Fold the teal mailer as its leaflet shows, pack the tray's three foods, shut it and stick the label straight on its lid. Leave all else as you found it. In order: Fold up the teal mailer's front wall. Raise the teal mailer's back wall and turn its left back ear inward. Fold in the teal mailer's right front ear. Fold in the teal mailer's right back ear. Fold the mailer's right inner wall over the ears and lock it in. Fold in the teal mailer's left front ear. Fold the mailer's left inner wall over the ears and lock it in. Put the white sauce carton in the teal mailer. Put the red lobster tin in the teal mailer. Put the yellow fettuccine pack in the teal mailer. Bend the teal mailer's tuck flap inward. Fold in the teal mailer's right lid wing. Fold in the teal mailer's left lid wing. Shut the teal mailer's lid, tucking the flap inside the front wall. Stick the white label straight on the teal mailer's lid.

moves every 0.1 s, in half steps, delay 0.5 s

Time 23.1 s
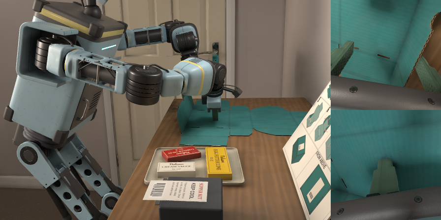C515 R539597564508590542486543411000e481545486 L527577588516599498403516516101e508517666

L529548497
L527550498
L530558499
L525554499
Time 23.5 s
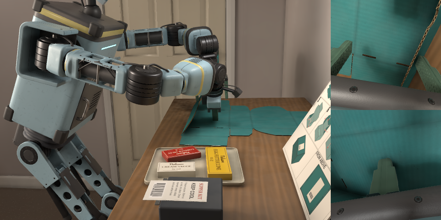C515 R539597564508590542486543411000e480545486 L540583586506600499402506516110e510521659

hold
L522544501499498487506
hold
hold
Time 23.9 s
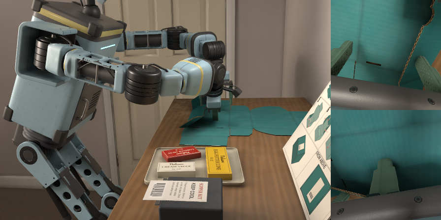C515 R539597564509590542486543411000e480545486 L543588585502600499401502517104e510525655

hold
hold
hold
hold
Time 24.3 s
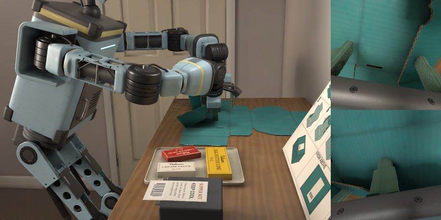C515 R539597564509590542486543411000e480545486 L544590585501600499401501517102e510526654

L518488503499498491490e499482510
L523454508499494491500
L526444517498484492500
L520458527496472500460
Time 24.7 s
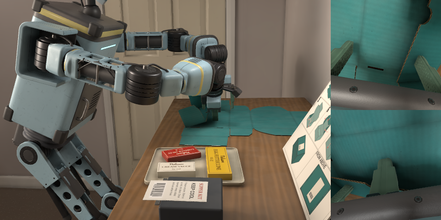C515 R539597564509590542486543411000e480545486 L545591585502600499401503517102e510527654

L517474534494464501460
L518480536495464503462
L519484537495464503500
L519486537495464503500e494490529
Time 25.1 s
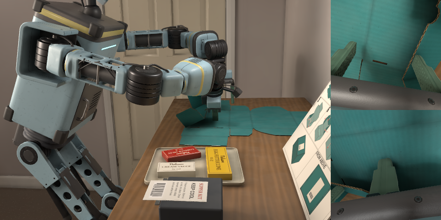C515 R539597564508590542486543411000e480545486 L547584586506600499401506514093e510524655

L518486536495464503500e492488530
L518486536493464504500
L520488535493464504500
L521492532495464503500
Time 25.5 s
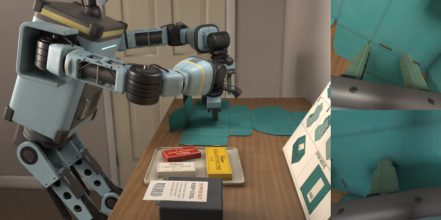C515 R539597564508590542486543411000e480545486 L551578593505600497401505488043e510521661

L518502524498464504500
L519512517499464505500
L520518511498464508500
L522520510497464506500
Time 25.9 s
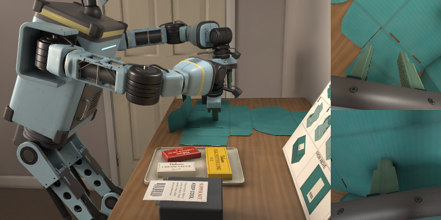C515 R539597564508590542486543411000e480545486 L554575601504600493408501461041e508519667

L521520509499466505500e502502492
L521520509499464505500
L521520509499464505500
L520520511499464505500
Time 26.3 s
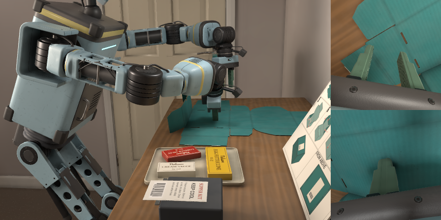C515 R539597564508590542486543411000e480545486 L558575606503600492422497438041e507520670

L521520509499464505500
L521520509497464506500
L521522509497466506500
L519524510499466505500
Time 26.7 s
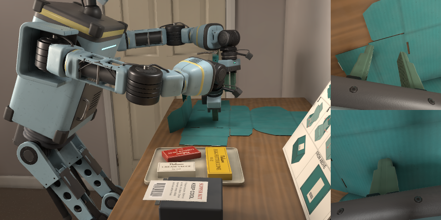C515 R539597564508590542486543411000e480545486 L562579608501600491441493419041e508521668

L516534507499474503500
L512544505499484503500
L506550503e500518493
L503550501500498500500
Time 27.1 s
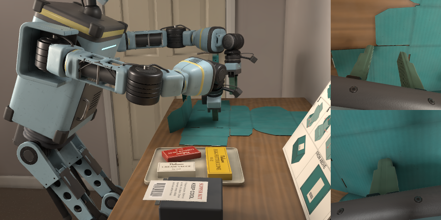C515 R539597564508590542486543411000e480545486 L566582610499599489466489407041e508524666

L503542501
L503534501
L503518501
hold
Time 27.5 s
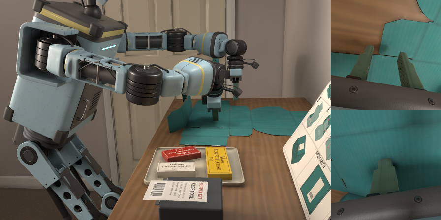C515 R539597564508590542486543411000e480545486 L568590611498599488482488402041e509528664

L503518501
hold
L503518498
L502516492
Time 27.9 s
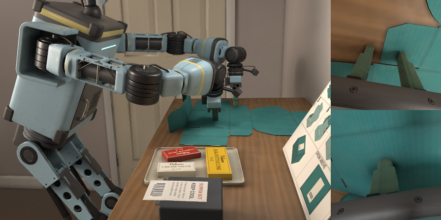C515 R539597564509590542486543411000e480545486 L568596611498599488482488402040e509531663

L502516483
L499514475
L499512470
L498504473
L500492479491502501500
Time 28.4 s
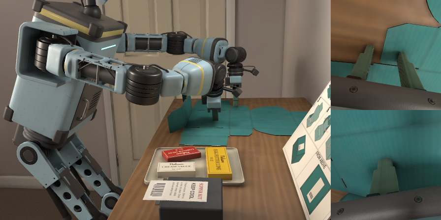C515 R539597564509590542486543411000e480545486 L568596611498599489482489402041e509531663

L501480490489500502500
L503466489489500502500
L500456479488502503500
L497448467487502501500e500476504
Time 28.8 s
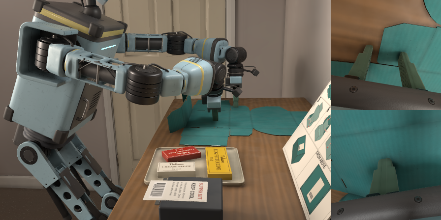C515 R539597564508590542486543411000e480545486 L568596609498600491483490402044e509531661

L495446452489500502500e505472485
L495450447
L500472477494502501500
L508498521
